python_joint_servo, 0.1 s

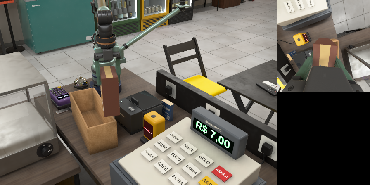R joints 12 27 63 89 -3, 472 -100 303, 0 0 -100, -16 -99 0, 59. Camera 1399 -333 791, -81 31 -49, 36 93 -1
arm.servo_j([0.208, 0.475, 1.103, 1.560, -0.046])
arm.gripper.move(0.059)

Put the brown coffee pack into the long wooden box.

arm.servo_j([0.287, 0.338, 1.320, 1.489, -0.265])
arm.gripper.move(0.049)
